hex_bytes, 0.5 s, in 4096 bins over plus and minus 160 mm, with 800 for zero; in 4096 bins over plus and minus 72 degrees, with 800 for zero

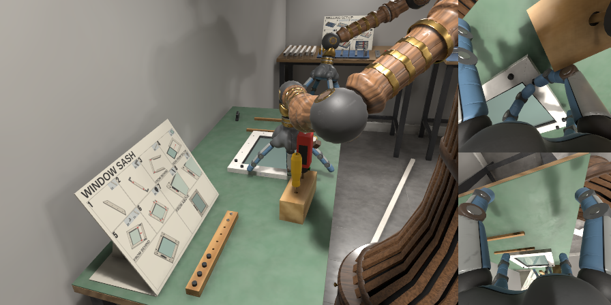R 401 574 1581, -19 94 -29, 21 -25 -95, 195, tips 0 -109 179, 110 0 179, 0 110 179, -110 0 179. L 175 627 1039, 0 100 0, -12 0 -99, 5, tips 0 13 162, 140 0 163, 0 -12 162, -138 0 164. Base. Camera 653, -3 46 89, 100 6 0

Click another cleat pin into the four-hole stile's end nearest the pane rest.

8008008008008008000008008008008008008008008008008008008007FE7FE6EF800800800FFF8007C98128718007A680083A80D7958007AC800800800
